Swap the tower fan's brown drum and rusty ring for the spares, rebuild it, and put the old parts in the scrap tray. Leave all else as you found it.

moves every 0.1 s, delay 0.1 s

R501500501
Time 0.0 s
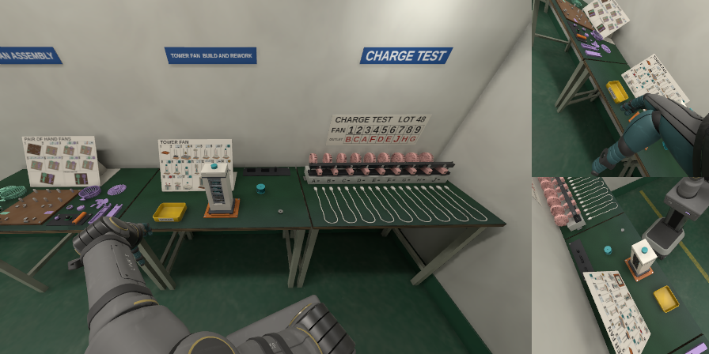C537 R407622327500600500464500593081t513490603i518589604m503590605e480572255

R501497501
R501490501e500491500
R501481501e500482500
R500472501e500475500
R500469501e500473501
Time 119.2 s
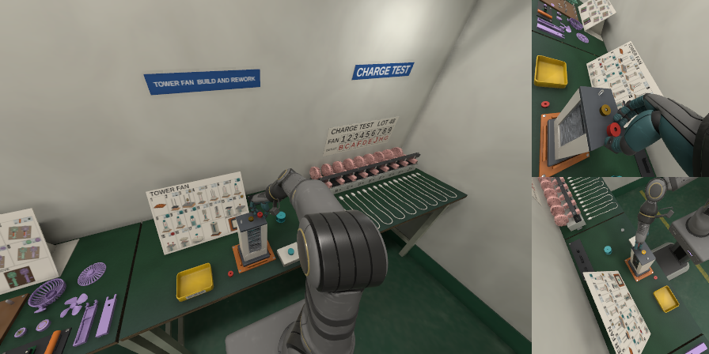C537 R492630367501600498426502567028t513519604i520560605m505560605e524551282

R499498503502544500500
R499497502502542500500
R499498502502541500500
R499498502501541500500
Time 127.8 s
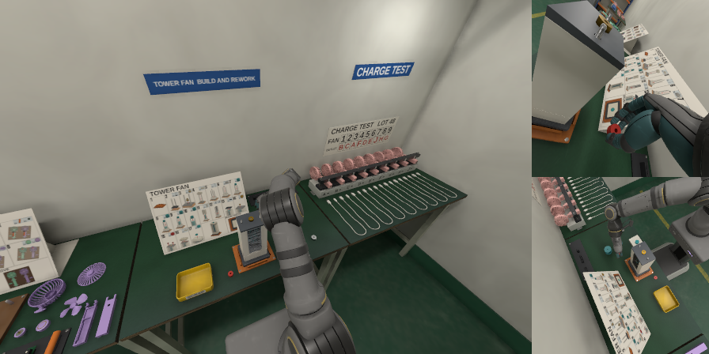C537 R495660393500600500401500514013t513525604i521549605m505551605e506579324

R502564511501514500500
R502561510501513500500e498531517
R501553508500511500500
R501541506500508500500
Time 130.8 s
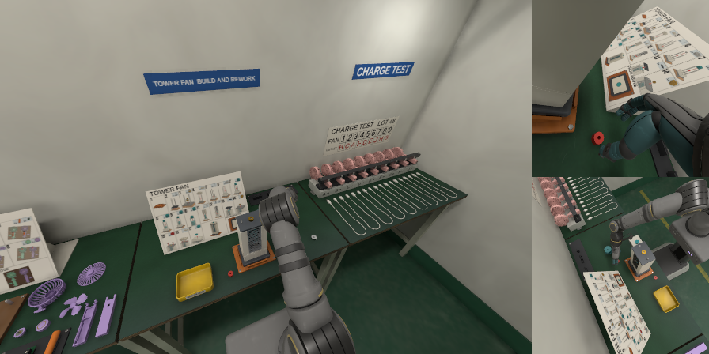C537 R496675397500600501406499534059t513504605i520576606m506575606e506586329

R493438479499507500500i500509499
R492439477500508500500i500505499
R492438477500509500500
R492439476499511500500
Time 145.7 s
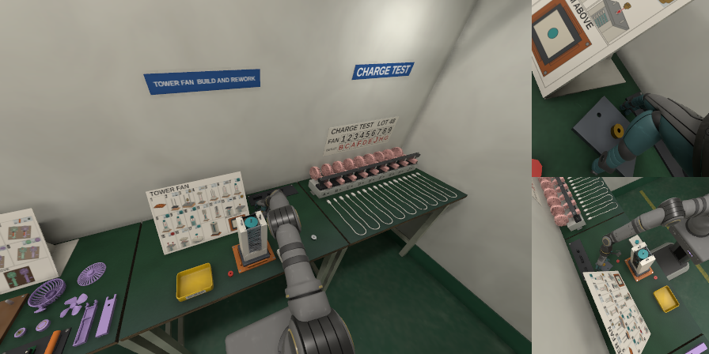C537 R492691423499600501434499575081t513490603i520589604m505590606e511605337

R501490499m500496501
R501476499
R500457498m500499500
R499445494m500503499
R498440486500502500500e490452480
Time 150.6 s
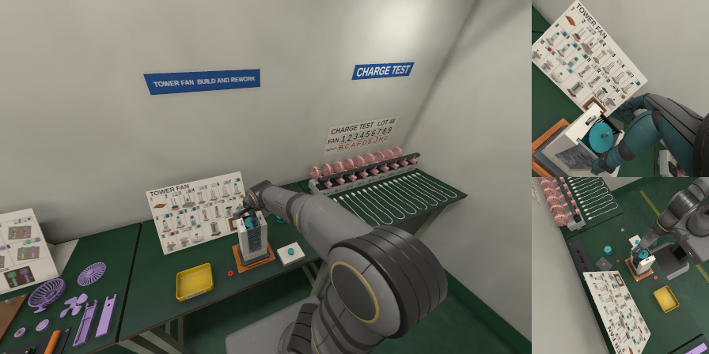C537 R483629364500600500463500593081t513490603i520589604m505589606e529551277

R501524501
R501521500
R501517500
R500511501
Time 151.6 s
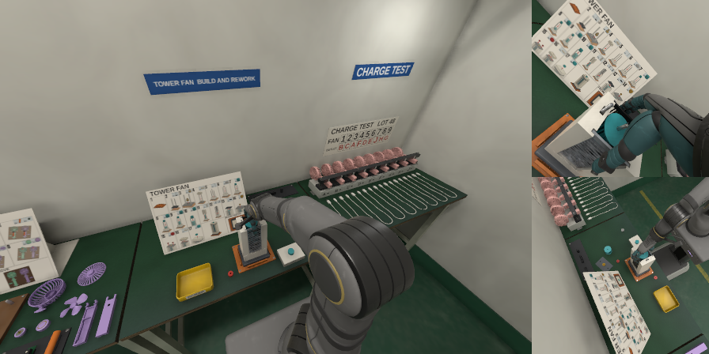C537 R483639364500600500463500593081t513490603i520589604m505589606e523551280

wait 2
Rt500511502i500491502m500495500
hold
Ri500492501
Rt500506500i500496500m500496500
Ri500497500m500496500
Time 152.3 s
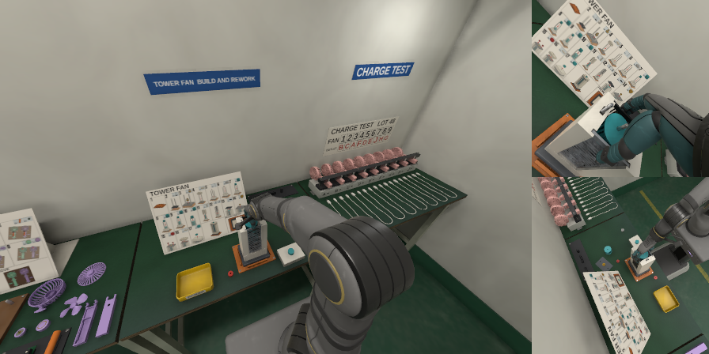C537 R483639364500600500463500593068t513501605i520579606m505584606e523551280

Rt500504500i500496500m500496500
Rt500499500m500496500
Ri500497500m500496500
Ri500502500m500496500
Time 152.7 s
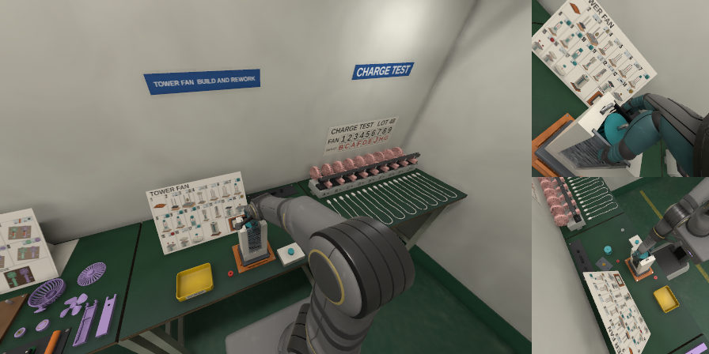C537 R483639364500600500463500593064t513501604i520576606m505579606e523551280

Rm500495500
Rm500495500
Rm501500500
Rt500512500i500495500m500496499
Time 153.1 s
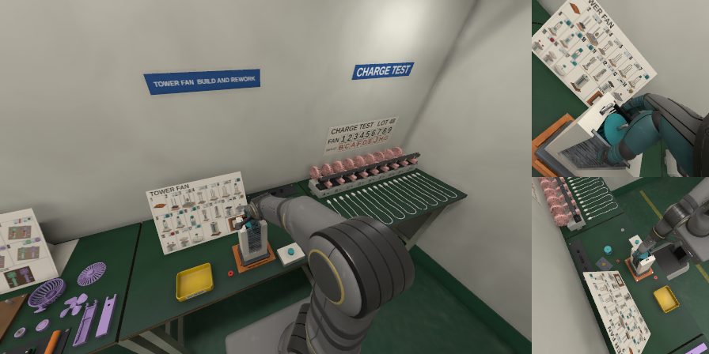C537 R483639364500600500463500593064t513500604i520578606m505575606e523551280

Rt501527498i499488500m500488498
Rt502541492i499480499m500480496
Rt503543490i499480499m500478495
Rt503544488i499477498m499475494
hold
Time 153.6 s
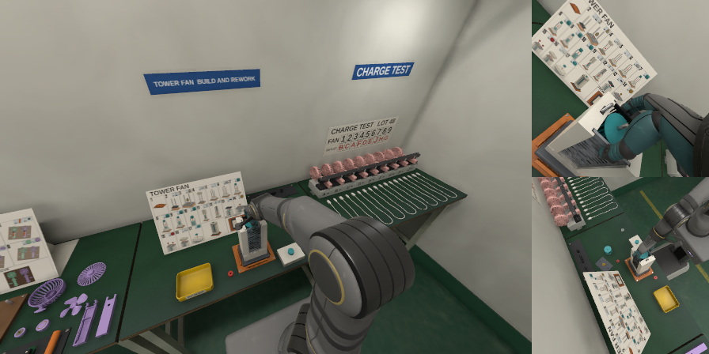C537 R483639364500600500464500593057t513505605i520575606m506575605e523551280

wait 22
Ri498478497
hold
hold
Rt504544488
Ri499478498
hold
hold
hold
hold
hold
R500497501
R500492501
R501482501
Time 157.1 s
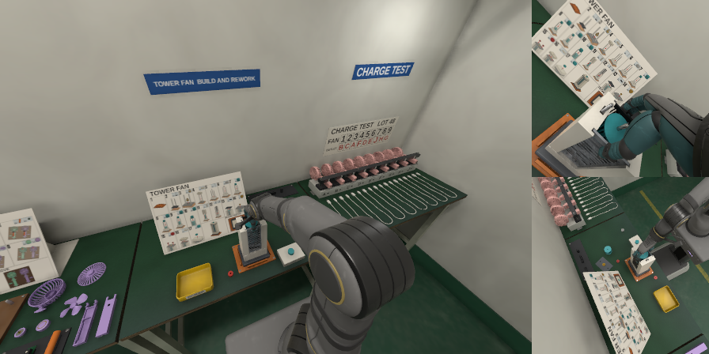C537 R483639364500600500463500593057t513505605i520575605m505575605e524551280

R501471501
R501462501
R501456501
R500453501
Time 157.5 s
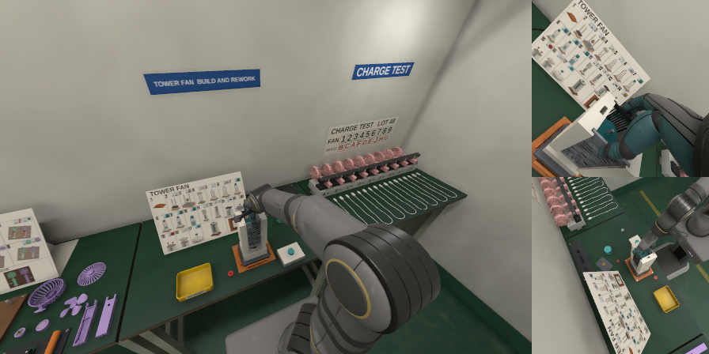C537 R483627364500600500463500593057t513505605i520575605m505575605e529551276

R500452501e517502492
R500452501t503544488
R500452501
R501452501
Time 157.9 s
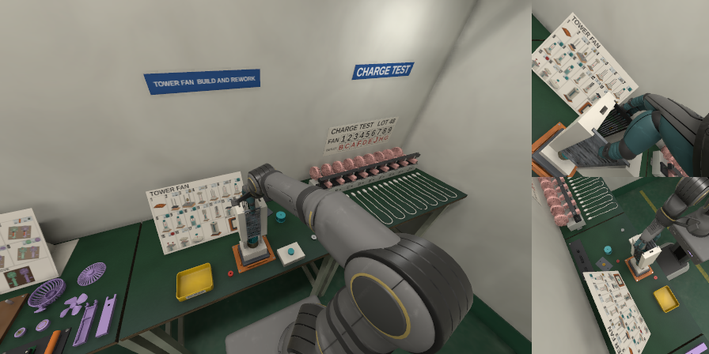C537 R483610364500600500463500593057t513505605i520575605m505575605e534552274

R500452501
R500455500
R500461500
R500472501
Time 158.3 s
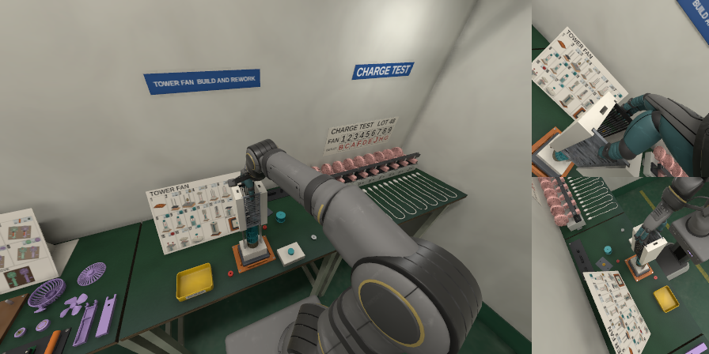C537 R483595364500600500463500593057t513505605i520575605m505575605e535552273

R500483501t502544488
Rm500476495
hold
hold
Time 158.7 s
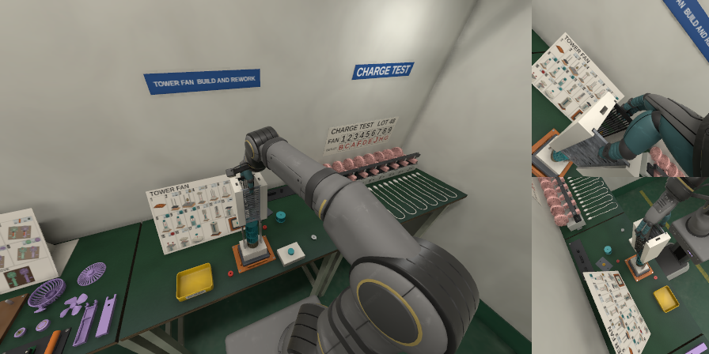C537 R483591364500600500463500593057t513505605i520575605m505575605e535552273

hold
Ri498478498
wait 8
Rt503543488
hold
hold
hold
hold
hold
hold
hold
Rt504543488
hold
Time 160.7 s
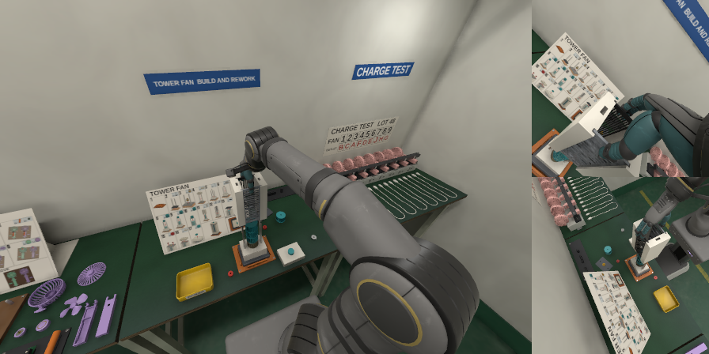C537 R483591364500600500463500593057t513505605i519575605m505575605e535552273

hold
hold
hold
Rt502543488
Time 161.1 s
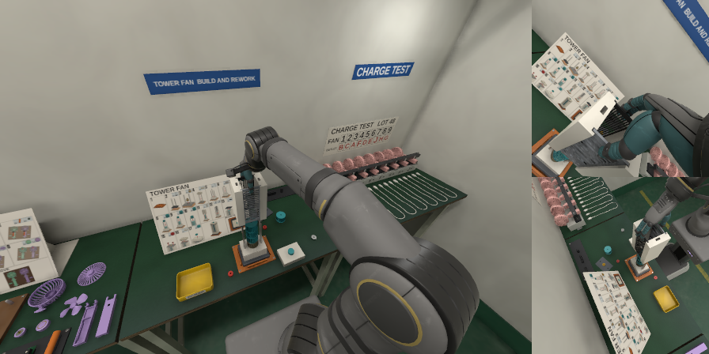C537 R483591364500600500463500593057t513505605i519575605m505575605e535552273

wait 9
R503498514500498500500
R505497528500495500500
R507500545499492500500
R508503556500490500500
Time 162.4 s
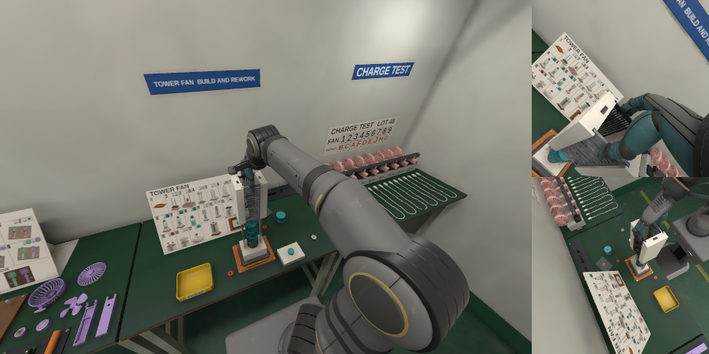C537 R484590368500600500461500592057t513505605i519575605m505575605e532551276

R509510561501490500500
R510517562502490500500
R511523562501490500500
R511526562501490500500
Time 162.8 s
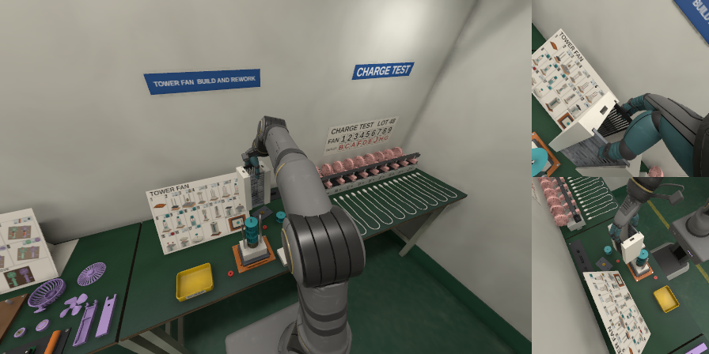C537 R487594390500600499449501586057t513505605i519575605m505575605e509556294

R511527562501490501500
R511527560501490501500t502543488
R511529557500490501500
R510533550500491501500
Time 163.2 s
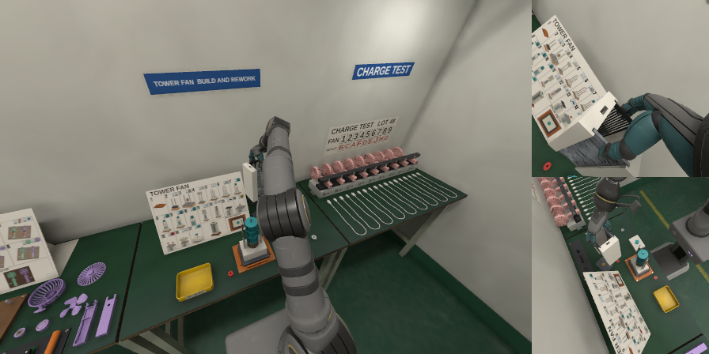C537 R490602408501600500440501580057t513505605i519575605m505575605e506566312

R507543536500494501500
R505551520i499478498
R502558508501499501500
R501561502
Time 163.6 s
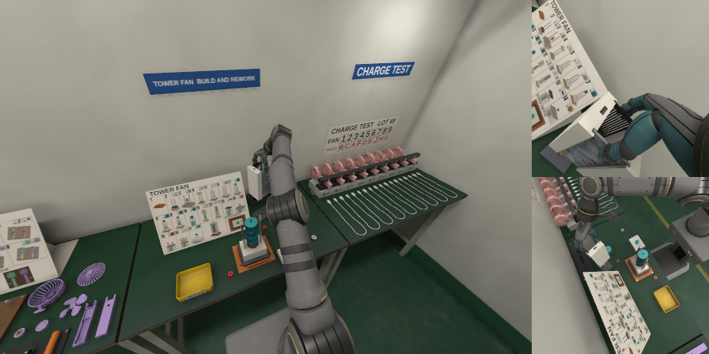C537 R492616422500600499434501575057t513505605i519575605m505575605e511581327

R501564500e490505501
R501562500e491510504
R501553500
R500541500
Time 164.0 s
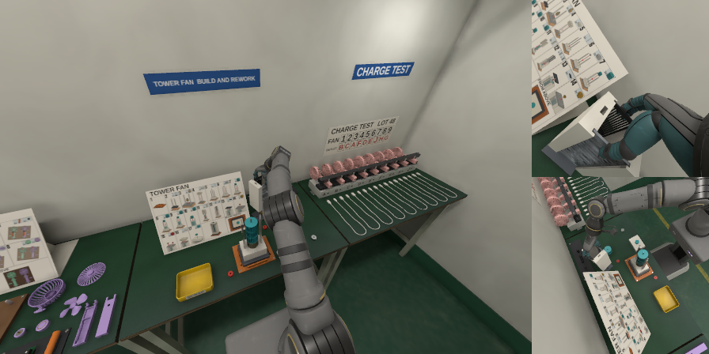C537 R492639423500600500433500574057t513505605i520575605m505575605e508583328

R501529499
R501521499
R500516499
R500513500
